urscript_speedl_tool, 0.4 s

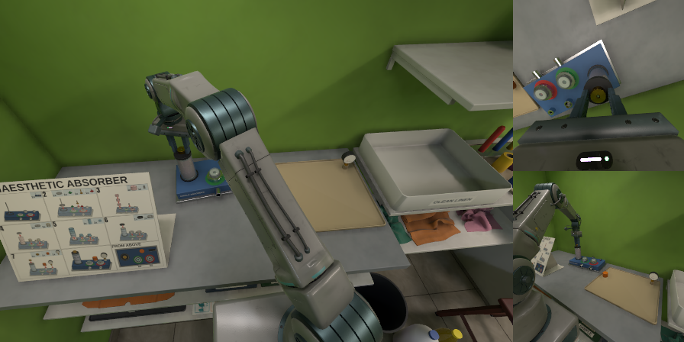R -257 538 602, -1 100 1, -99 -1 16, 35. Base. Camera 723, 0 73 68, 100 0 0

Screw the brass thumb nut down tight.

speedl(in_tool([0.000, -0.001, 0.000, -0.01, 0.01, -2.02]), a=5)
rq_move(173)
set_base([0.000, 0.000, 0.000])
